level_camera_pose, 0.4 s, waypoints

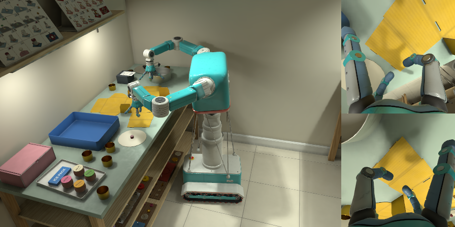R -234 1004 2189, -1 99 -13, -10 -13 -99, 30, tips 0 -22 111, 96 0 109, 0 22 111, -96 0 109. L -284 1003 1666, 1 99 12, 10 -12 99, 30, tips 0 22 111, 95 0 109, 0 -21 111, -97 0 108. Base. Camera 1084, -4 52 85, 100 8 0
R441751797499599487490487401030t500500500i500500500m500500500r500500500 L429751666501599512510488599030t500500500i500500500m500500500r500500500 B500500500

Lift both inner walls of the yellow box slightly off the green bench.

R439766806499599488490488401030 L425766658501599512510488599030i501500499m500499500
